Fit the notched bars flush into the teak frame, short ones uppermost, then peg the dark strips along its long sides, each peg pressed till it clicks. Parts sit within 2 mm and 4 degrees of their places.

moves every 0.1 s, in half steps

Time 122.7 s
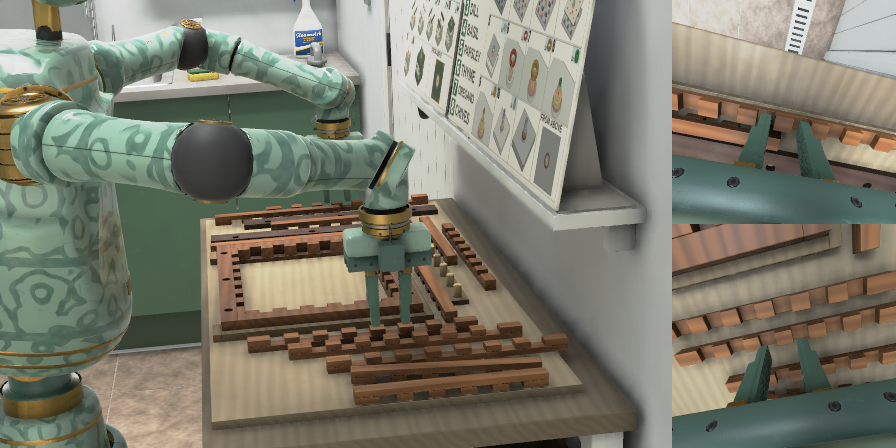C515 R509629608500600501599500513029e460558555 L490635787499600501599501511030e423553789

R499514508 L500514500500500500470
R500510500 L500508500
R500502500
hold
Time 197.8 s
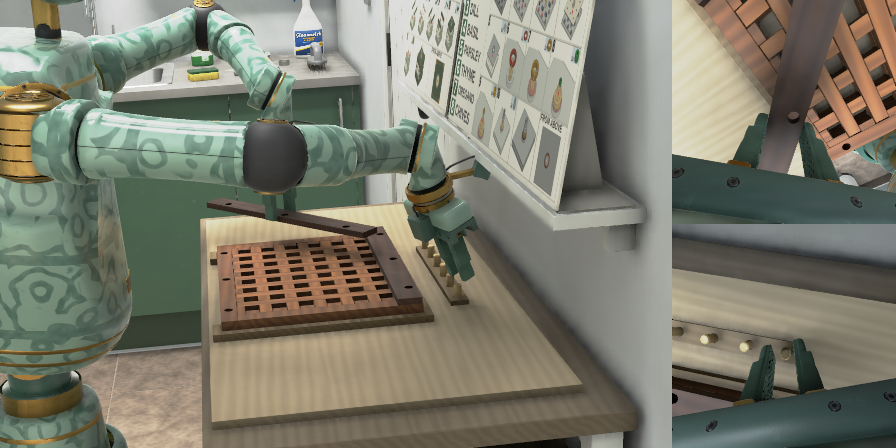C515 R537628652530594518550500413022e473564587 L466622716500600501430501429035e436543777

L447500383500554500500
L447498383498554499500
L449500383497554501500
L451504390499552502500
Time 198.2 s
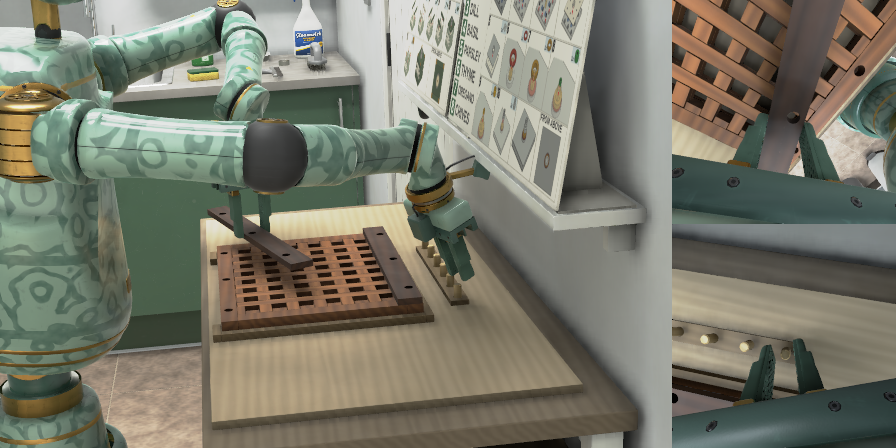C515 R537628651530594518550500413022e473564587 L455622692500600501408501462035e449542759

L459510404500544500500
L466520425498534499500
L476530447497524501500
L487530470497514501500
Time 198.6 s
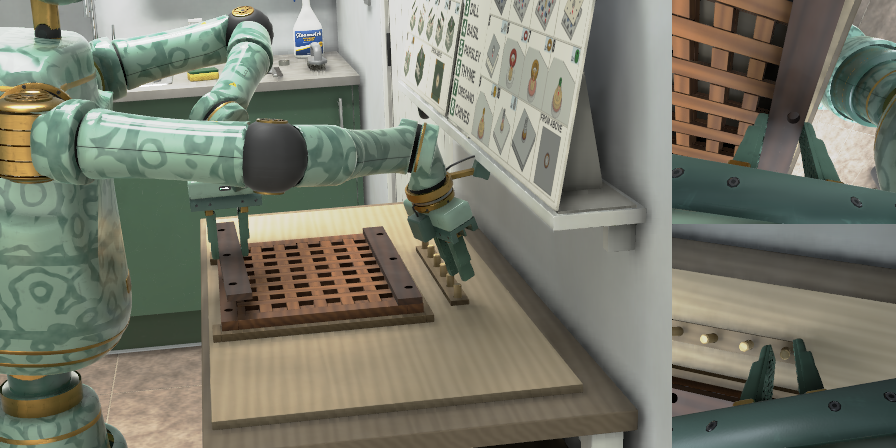C515 R537628651530594518550500413022e473564587 L448626676500600501401500487035e457545742

L496526488
hold
hold
hold
